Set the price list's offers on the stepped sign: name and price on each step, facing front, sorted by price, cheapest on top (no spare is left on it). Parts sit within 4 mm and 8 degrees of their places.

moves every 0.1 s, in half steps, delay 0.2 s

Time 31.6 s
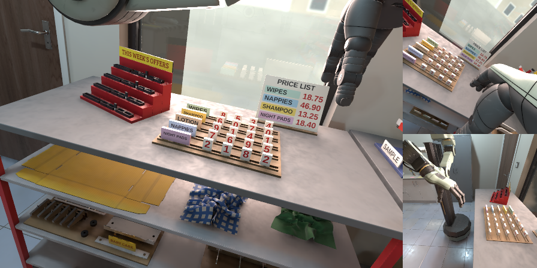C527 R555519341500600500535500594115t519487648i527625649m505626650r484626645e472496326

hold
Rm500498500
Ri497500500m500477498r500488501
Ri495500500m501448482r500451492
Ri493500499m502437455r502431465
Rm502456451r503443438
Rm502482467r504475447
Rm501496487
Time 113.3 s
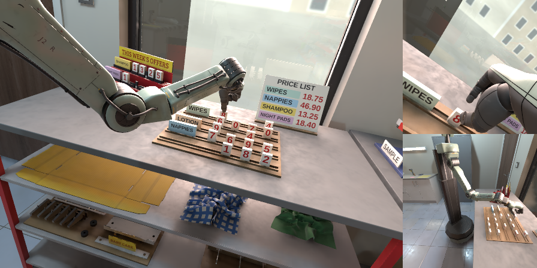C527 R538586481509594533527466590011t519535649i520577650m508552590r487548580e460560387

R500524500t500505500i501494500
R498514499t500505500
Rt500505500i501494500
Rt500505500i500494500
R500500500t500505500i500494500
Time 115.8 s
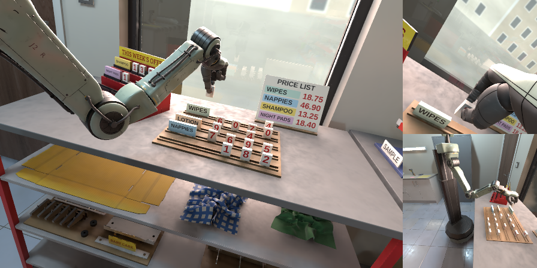C527 R517566480512595530535468588001t519541649i522568651m508553578r487550569e450567387

R396462501497510503500
R394466504497510503500
R392472510495510502500
R392478516495512502500
R393484523497512503500
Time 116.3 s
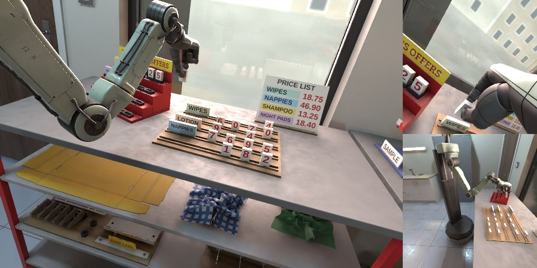C527 R489555480514595527545470584001t519541649i522568650m508553578r487550569e437571390

R393492530497510503500
R395500535497510503500
R401510542497508503500
R407524548497508503500
R418536547497506501500
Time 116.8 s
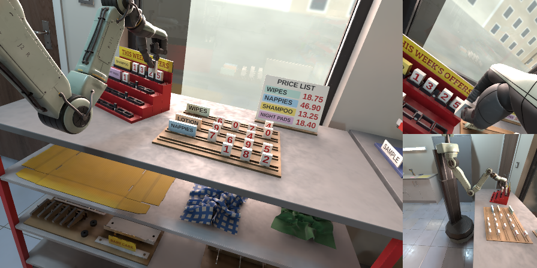C527 R460553487514596522554473580001t519541649i522568650m508553578r487550569e423572396

R433544542497506501500
R453542530
R470534520
R485522511
R494508504
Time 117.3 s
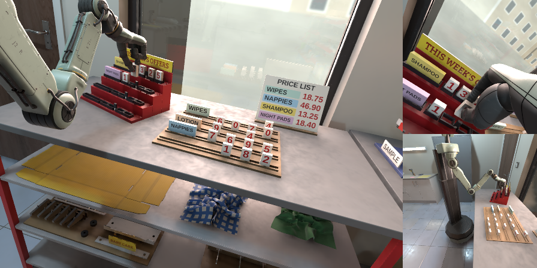C527 R442563498515597519559476577001t519541649i522568650m508553578r487550569e411572399

R498502499500500500500
R500500500
hold
R500508500503500499500
R500526500507498499500
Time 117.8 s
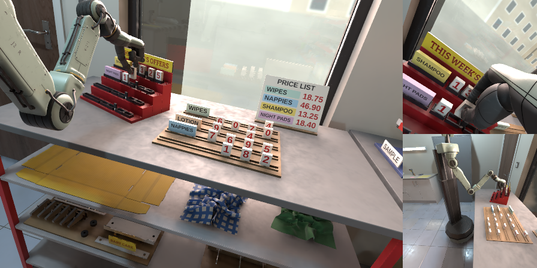C527 R440565499515597519559476577001t519541649i522568650m508553578r487550569e410573398

R502534501
R503530499504498500500
R500522500
R500520500
R500514500
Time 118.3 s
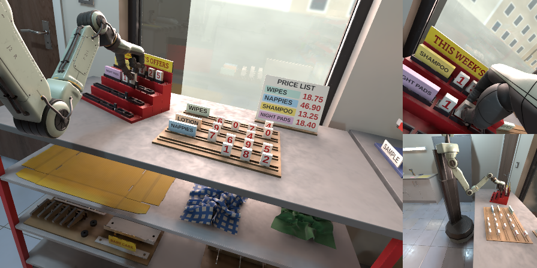C527 R441571500515596523558473577001t519541649i522568650m508553578r487550569e410575393

hold
R501502498
hold
hold
Rt501504499i501497499
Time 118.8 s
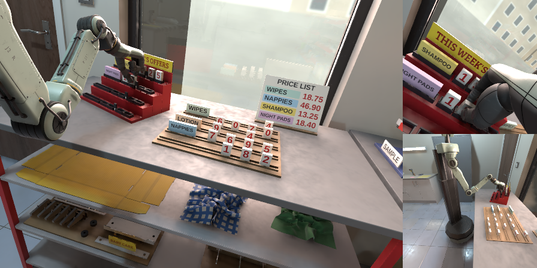C527 R441574500515596523558472577001t519541649i522568651m508553578r487550569e410576390

Rt500499500i500499500
Ri500501500
Rt500499500
Rt500499500i500501500
Rt500499500i500501500
Rt500495500i499505500m500500501r500500501
Rt500494500i499507500m500500502r500499505
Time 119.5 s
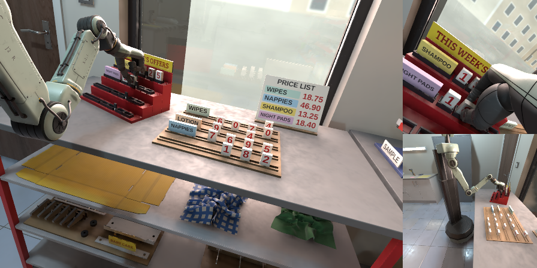C527 R441574500515596523558472577004t519539649i522570651m508553578r487550569e410576390

Rt500497500m500497505r500499507
Rm500497506r500499507
Rt500501500m500498505r500499505
Ri500500499m500500503r500499503
R500490500m500500503
